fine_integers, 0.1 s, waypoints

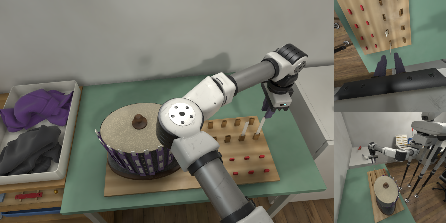R 738 -139 191, 0 0 -100, 100 0 0, 22. Base. Camera 258 189 868, 61 0 -79, -7 -100 -6
73836,-13917,19098,-22200,-22178,-37,2167,0,0,0

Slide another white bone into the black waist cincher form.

73836,-13922,17097,-22198,-22180,-38,2167,-31,-33,2
